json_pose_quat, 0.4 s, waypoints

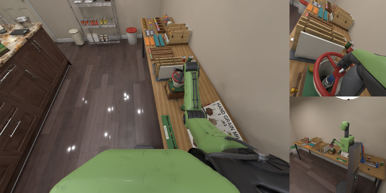R 649 -284 229, 0 0 -100, 93 -36 0, 77, tips 15 0 124, 24 92 125, 6 93 125, -10 40 60. Base. Head 0 58. Camera 119 0 803, 53 0 -85, 0 -100 0
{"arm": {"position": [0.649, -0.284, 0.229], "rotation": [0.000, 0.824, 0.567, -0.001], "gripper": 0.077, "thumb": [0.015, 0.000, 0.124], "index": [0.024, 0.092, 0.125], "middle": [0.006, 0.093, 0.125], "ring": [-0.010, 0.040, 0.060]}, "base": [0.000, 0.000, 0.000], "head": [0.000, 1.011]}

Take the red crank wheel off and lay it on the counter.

{"arm": {"position": [0.649, -0.284, 0.247], "gripper": 0.063, "thumb": [0.016, 0.033, 0.122], "index": [0.023, 0.076, 0.125], "middle": [0.006, 0.077, 0.124], "ring": [-0.010, 0.041, 0.058]}}
